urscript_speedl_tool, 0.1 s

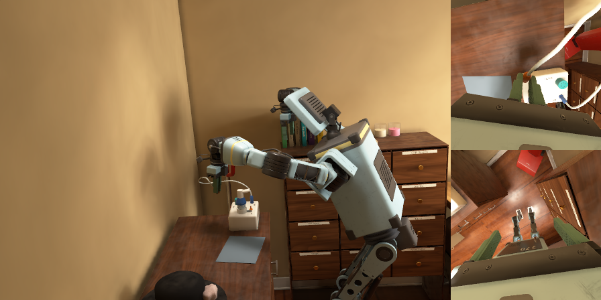R 285 516 2173, 0 100 0, 43 0 91, 110. L -100 640 1781, -12 99 5, 48 1 88, 14. Base. Camera 837, -2 25 97, 100 10 0

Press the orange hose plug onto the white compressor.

speedl(in_tool([0.000, 0.000, 0.000, 0.00, 0.00, 0.00]), a=5) # right
rq_move(0) # right
speedl(in_tool([-0.106, 0.152, -0.014, 0.31, 0.67, -1.11]), a=5) # left
rq_move(235) # left
set_base([0.000, 0.000, 0.00])
